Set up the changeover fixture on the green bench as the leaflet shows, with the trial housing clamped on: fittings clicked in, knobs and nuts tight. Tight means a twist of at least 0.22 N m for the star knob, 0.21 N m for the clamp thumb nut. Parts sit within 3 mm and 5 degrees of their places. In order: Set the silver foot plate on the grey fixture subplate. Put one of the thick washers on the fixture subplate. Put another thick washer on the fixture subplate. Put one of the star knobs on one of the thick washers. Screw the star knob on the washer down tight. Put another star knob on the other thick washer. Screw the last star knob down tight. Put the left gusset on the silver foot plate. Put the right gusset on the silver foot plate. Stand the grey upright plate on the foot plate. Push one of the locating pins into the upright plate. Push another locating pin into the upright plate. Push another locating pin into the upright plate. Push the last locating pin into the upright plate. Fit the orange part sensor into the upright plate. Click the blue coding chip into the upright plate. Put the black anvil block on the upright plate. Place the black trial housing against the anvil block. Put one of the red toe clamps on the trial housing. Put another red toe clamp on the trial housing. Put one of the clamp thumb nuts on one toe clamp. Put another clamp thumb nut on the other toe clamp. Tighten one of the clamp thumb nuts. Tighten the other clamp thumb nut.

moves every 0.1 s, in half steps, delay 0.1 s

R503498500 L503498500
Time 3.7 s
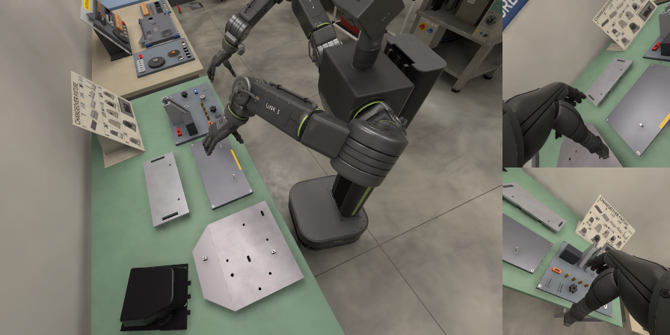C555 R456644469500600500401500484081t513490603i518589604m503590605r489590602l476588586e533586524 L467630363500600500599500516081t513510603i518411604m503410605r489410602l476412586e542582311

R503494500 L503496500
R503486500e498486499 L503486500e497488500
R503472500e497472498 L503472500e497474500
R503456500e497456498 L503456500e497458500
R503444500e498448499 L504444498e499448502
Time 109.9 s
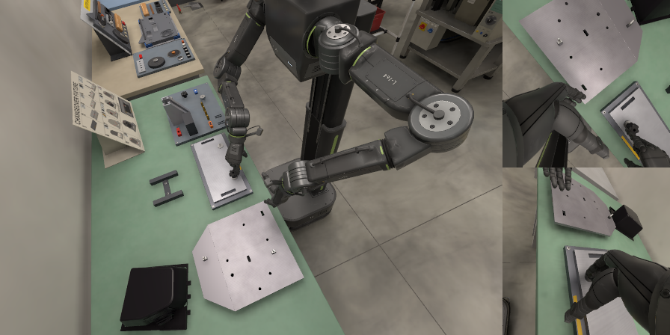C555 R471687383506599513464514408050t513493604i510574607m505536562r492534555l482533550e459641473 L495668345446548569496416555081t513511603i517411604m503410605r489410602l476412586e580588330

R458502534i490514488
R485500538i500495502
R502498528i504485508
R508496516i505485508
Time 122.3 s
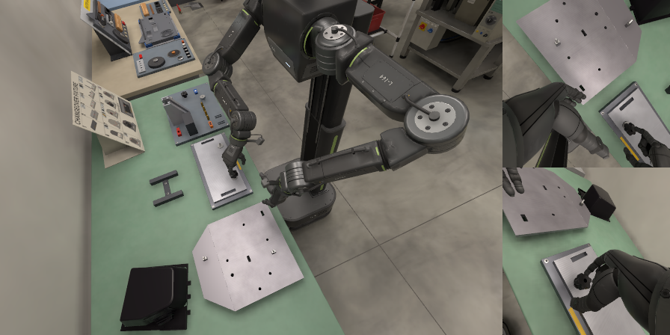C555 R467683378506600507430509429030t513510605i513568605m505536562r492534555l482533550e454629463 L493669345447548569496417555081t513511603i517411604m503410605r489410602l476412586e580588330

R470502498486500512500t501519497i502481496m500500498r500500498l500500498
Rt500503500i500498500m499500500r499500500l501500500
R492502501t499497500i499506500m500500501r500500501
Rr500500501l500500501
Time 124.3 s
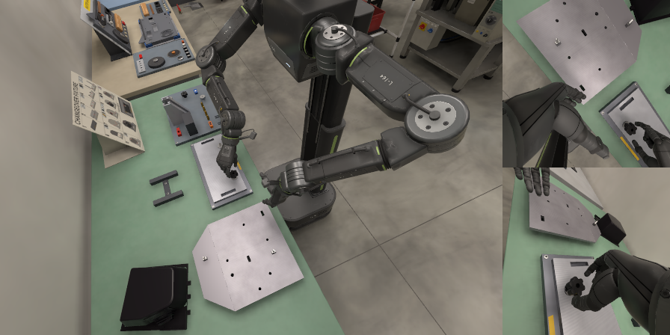C555 R463685377499600500463500407026t512513604i513566605m505536563r492534556l482533550e448625469 L494669345447548569496417555081t513511603i517411604m503410605r489410602l476412586e580588330

R502504501500458500500
R500506503500468500500
R502514504498478499500
R502522504
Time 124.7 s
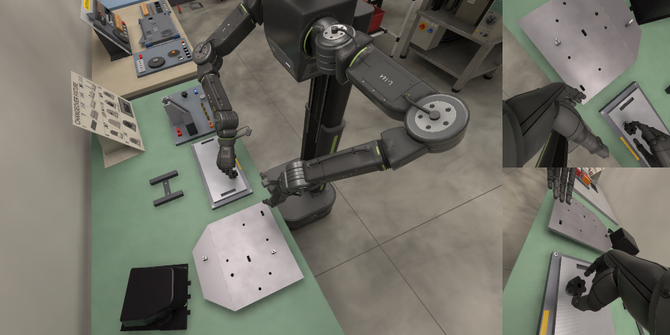C555 R463686376499600500487500401026t512513604i513566605m505536563r492534556l482533550e445621469 L494669345447548569496417555081t513511603i517411604m503410605r489410602l476412586e580588330

R502518504
hold
R502504501
Rt500503500i500497500
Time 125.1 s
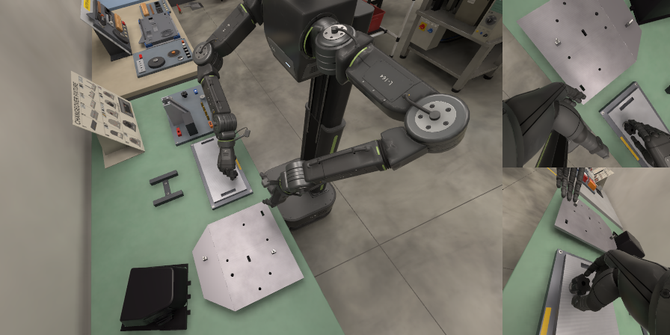C555 R463689377499600499492499400026t512513604i513566605m505536563r492534556l482533550e446622469 L494669345447548569496417555081t513511603i517411604m503410605r489410602l476412586e580588330

Rt500505500i500495500
hold
Rt500504500i500496500
Rt500504500i500496500
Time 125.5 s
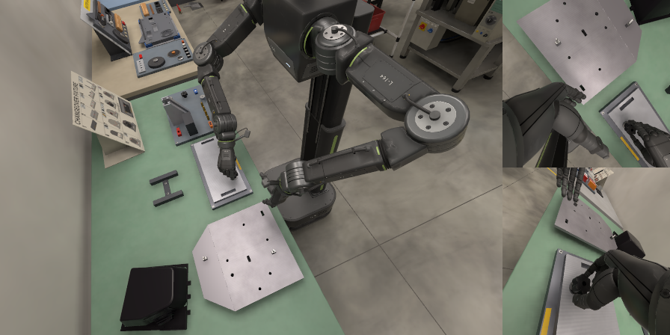C555 R463690376499600499492499400020t512516604i513562605m505536563r492534556l482533550e446622469 L494669345447548569496417555081t513511603i517411604m503410605r489410602l476412586e580588330

Rt500504500i500496500
Rt500504500i500501500
Rt500504500i500501500
Rt501514496i502486496m500500498r500500499l500500499
R500498503t502523492i503475492m500500497r500500497l501500498
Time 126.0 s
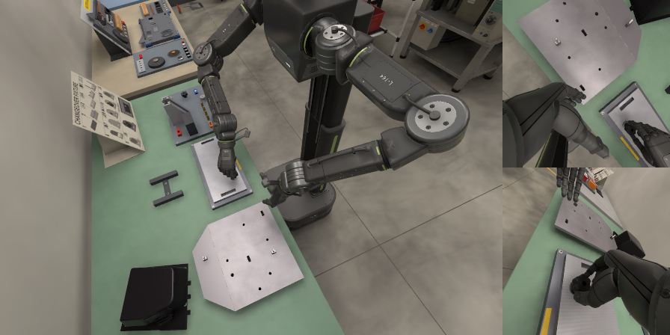C555 R463690376499600499492499400015t512521605i513561605m506536563r492534556l482533550e446622469 L494669345447548569496417555081t513511603i517411604m503410605r489410602l476412586e580588330

R500498503500504500500t502523492e499496494
R500498503503530500500t502523492i504477492m500500497l501500498e510514497
R500498503500560500500t502524491i504476492m500500497r500500498l501500498
R500498503500584500500t502525490i504475491r500500498
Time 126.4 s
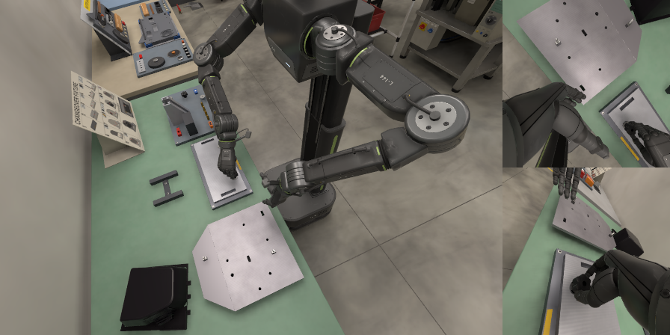C555 R463690376500600500484500401012t512523604i513558605m506537559r492534553l483533548e446622469 L494669345447548569496416555081t513511603i517411604m503410605r489410602l476412586e580588330

R500498503499590502500t504529487i505471487m500500497r500500498l500500498e544548482
R499498504499568502500t505534484i507467484r500500498l500500498
Rt505537481i507463480m500500497r500500498
Rt506539478i508462478r500500498l500500498
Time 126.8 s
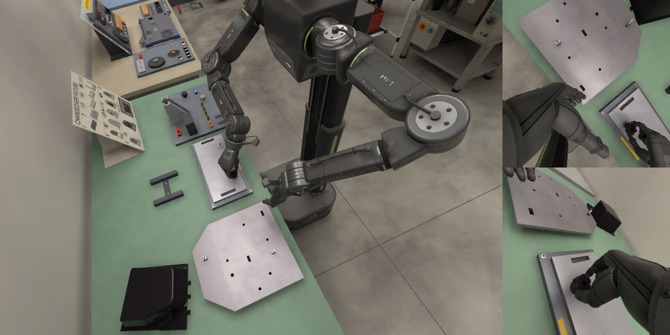C555 R463690376500600500443500418011t513523604i512557605m506537556r492533550l482533546e452630467 L494669345447548569496417555081t513511603i517411604m503410605r489410602l476412586e580588330

Rm500501498r500501498l500501498
Rt506540477i508460476
Rt507543472i509457471m500501499
R499496502500516500500r500501499l500501499
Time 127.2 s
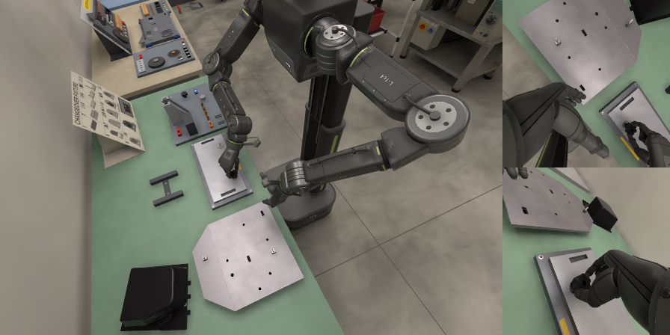C555 R463690377499600500441500420011t513524604i513557605m506537553r492534548l482534544e453631467 L494669345447548569496417555081t513511603i517411604m503410605r489410602l476412586e580588330

R499496502500544500500e539532483
R499496502500566500500t506542473
R504496498498574499500e524482441
R503496500500572500500r499501499e490412410
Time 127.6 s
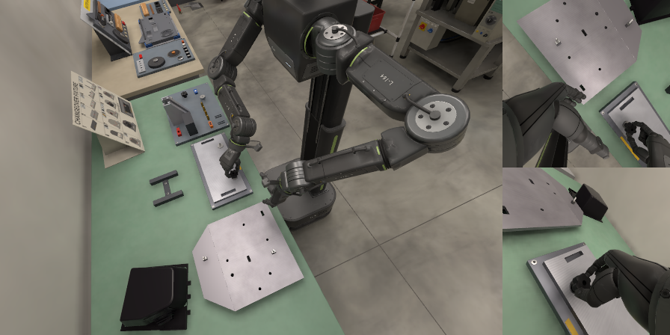C555 R463690377500600500423500436010t513525604i513558604m506538553r492535547l482535543e457635465 L494669345447548569496417555081t513511603i517411604m503410605r489410602l476412586e580588330

R496496502499552502500e479402419
Rt509540475
hold
hold
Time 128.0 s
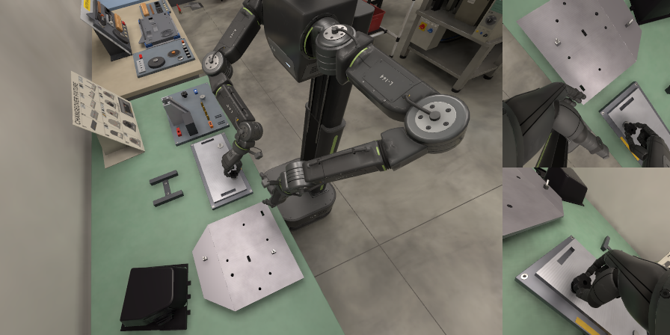C555 R464690376500600500409500459010t512526603i513559604m506538553r491536547l482535543e456623454 L494669345447548569496416555081t513511603i517411604m503410605r489410602l476412586e580588330

hold
hold
Rt502523490i504474490
Rt499500500i500500501
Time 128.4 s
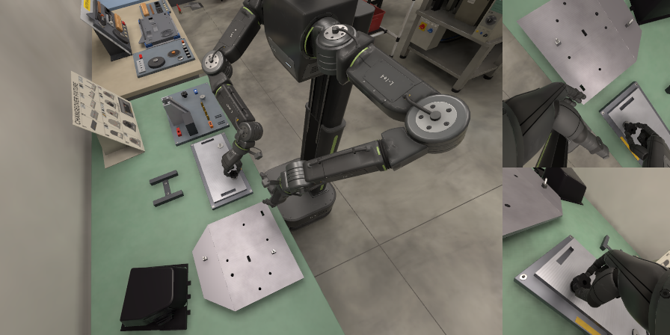C555 R463690377500600500408500460010t513525603i513558604m506538553r491536547l482535543e456623453 L494669345447548569496417555081t513511603i517411604m503410605r489410602l476412586e580588330

Rt499500500i499502500
Rt500501500i498503500
Rt500501499i498503499
Rt500501499i499503500
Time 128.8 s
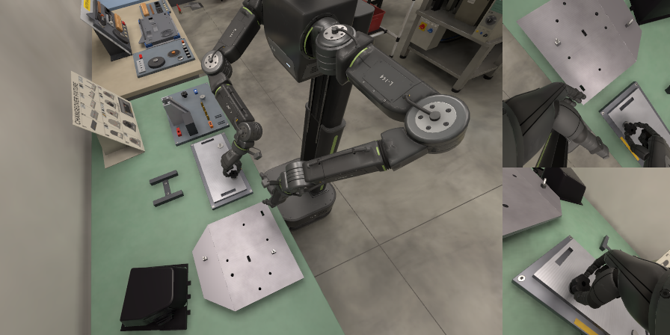C555 R463690376500600500408500460016t512521604i513561605m506538553r491536547l482535543e456622453 L494669345447548569496417555081t513511603i517411604m503410605r489410602l476412586e580588330

Rt500492499i499508500m500499503r500500502l500500502
Rt500490500i500507501m500499506r500499503l500499503
Ri500504501m500498506r500498506l501498505
Rt500497501i500500501m500500505r500499503l500499503
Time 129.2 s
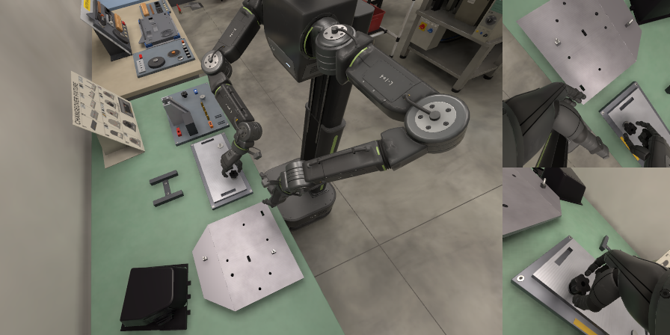C555 R463689376500600500408500460027t512513604i512568605m506537557r491535549l482534545e456622453 L493669345447548569496417555081t513511603i517411604m503410605r489410602l476412586e580588330

R503498502500480500500t500501500i500497500m500500504l500500503e494508515
R503500502500442500500t500502500r500500502l500500502e482528549
R502500504500408500500e474542577
R499500504500388500500
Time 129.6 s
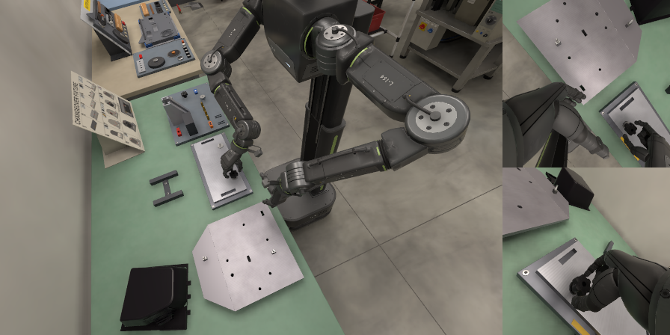C555 R463690376500600501417500445026t512512604i512566605m506536562r491534553l482533549e455624456 L494669345447548569496416555081t513511603i517411604m503410605r489410602l476412586e580588330

R498498506499380502500r500500502l501500501
R499496504497378500500
R499496502497398500500
R497494500497436498500
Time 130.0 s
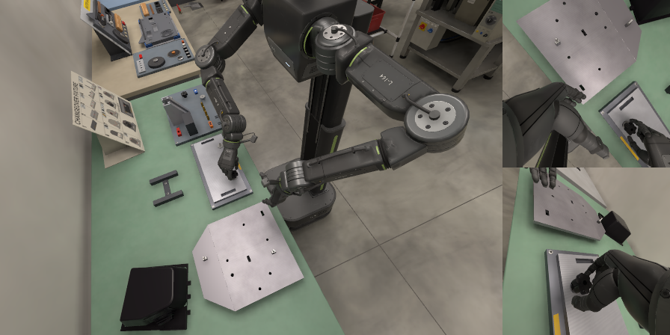C555 R463690377499600501470501405026t512513604i512566605m506536562r491534555l482533550e448624466 L493669345447548569496417555081t513511603i517411604m503410605r489410602l476412586e580588330

hold
hold
Rt500505500i500495500
hold
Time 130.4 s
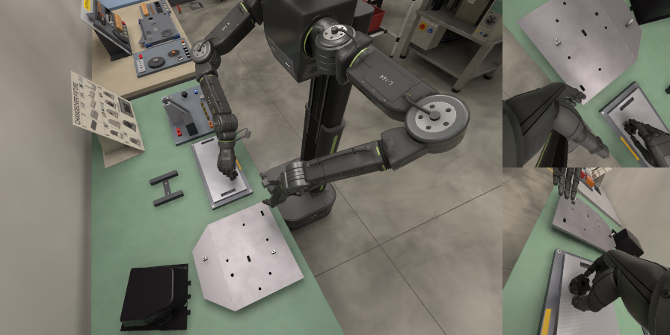C555 R463689376500600500489500401026t512513604i512565605m506536562r491534555l482533550e445619467 L494669345447548569496417555081t513511603i517411604m503410605r489410602l476412586e580588330

Ri500495500
Rt500504500i500495500
Ri501500500
Rt500503500i500501500
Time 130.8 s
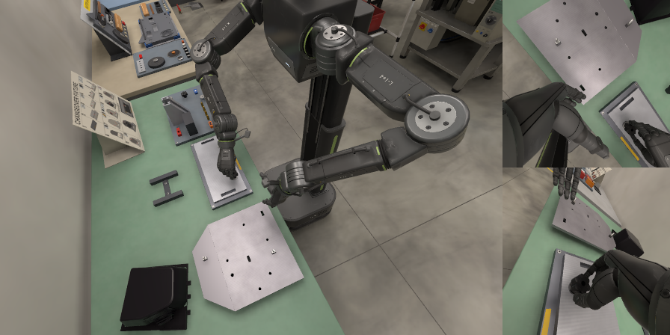C555 R463689376500600500489500401018t512518604i512561605m506536562r491534555l482533550e445619467 L494669345447548569496417555081t513511603i517411604m503410605r489410602l476412586e580588330

Rt500503500
Rt500504500
Rt500501500
Rt501516496i502482496m500500499r500500499l500500499
Rt503528489i505470489m500500497r500500497l500500498
Rt502522492i503477492
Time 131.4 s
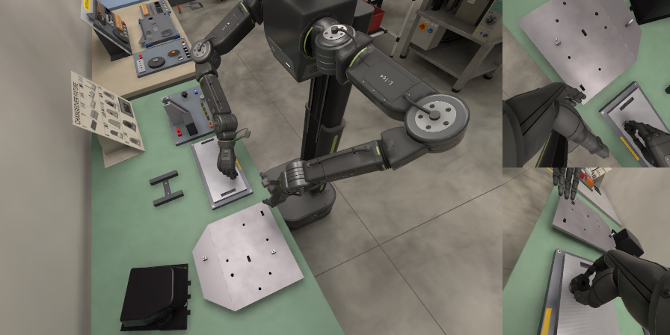C555 R463689376500600500489500401013t513522604i512560605m506536561r491534554l482533549e445619467 L494669345447548569496417555081t513511603i517411604m503410605r489410602l476412586e580588330

R502500504500516500500t503526490i505474491m500500497l501500498
R502500504500546500500t503528488i505473489m500500497r500500498l501501498
R503498502500574500500t503529488r500500498
R504498501499590502500t506532485i499469485m500500497r500500498l500500498e543554484
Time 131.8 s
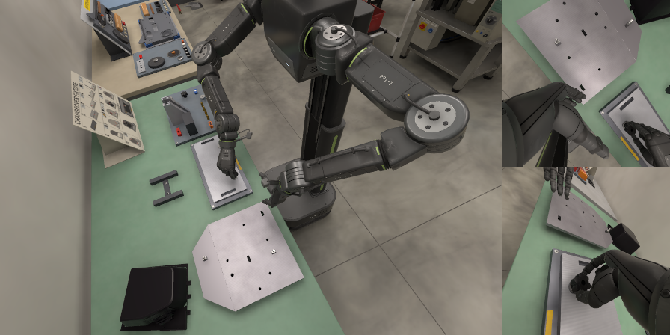C555 R463689377500600500475500403011t510524604i517558605m506536557r491534551l482534547e445621468 L493669345447548569496417555081t513511603i517411604m503410605r489410602l476412586e580588330

R502498501499580502500t508536481i503465481r500500498l500500498
R500498503499552502500t509540477i505462478m500500497r500500498
Rt511543473i507459474r500501498l500500498
R498498503t511542474i507460475m500501498r500501498l500501498
